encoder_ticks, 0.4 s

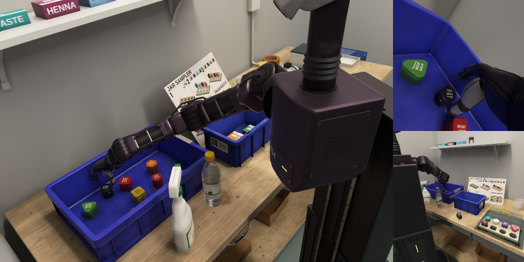R joints 42 43 -49 60 20 -49 61, 601 -405 73, 10 -7 -99, 82 -56 12, 61, tips 13 2 104, 20 76 105, 5 76 105, -8 34 56, -18 33 50. Torso joints 866. Base. Camera 380 502 846, -12 -81 -57, -97 21 -9
2523,2538,1495,2733,2277,1490,2744,61,13,2,104,20,76,105,5,76,105,-8,34,56,-18,33,50,866,0,0,2048

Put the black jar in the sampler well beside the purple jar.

2521,2531,1494,2718,2273,1501,2745,53,13,9,105,20,73,105,5,72,105,-8,34,55,-17,33,50,866,0,0,2048
